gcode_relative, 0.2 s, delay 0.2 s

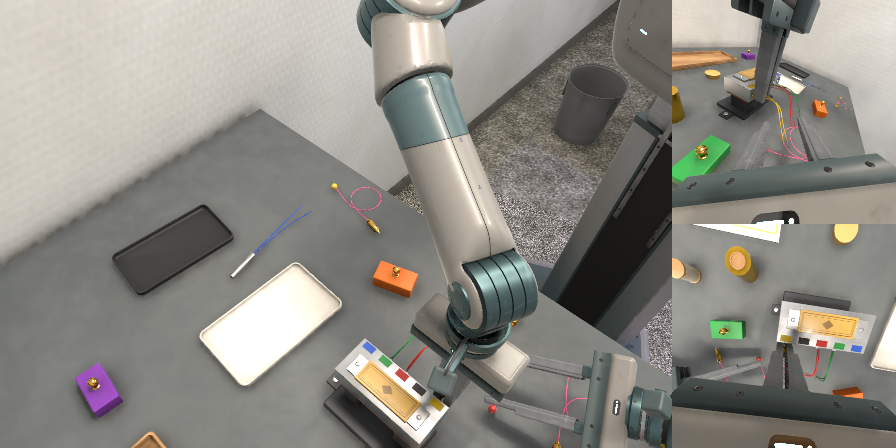R 564 165 83, 2 0 -100, 34 -94 0, 4. L 481 177 69, 55 -75 -37, -62 -66 42, 50. Base. Camera 830 351 797, -29 -57 -77, -89 45 0

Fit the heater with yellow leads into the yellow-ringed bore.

T1 G91 G1 X-0.7 Y-0.4 Z12.5 A0.0 B0.0 C0.0 S18.1
T2 G91 G1 X1.5 Y-36.4 Z11.6 A-0.5 B-6.1 C-5.1 S58.0
